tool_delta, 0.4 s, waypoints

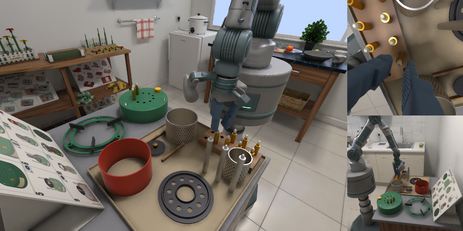R 145 345 450, 0 100 0, -97 0 -23, 22. Base. Camera 454, 1 56 83, 100 -2 0

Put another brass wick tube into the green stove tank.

R500497555 B500500500
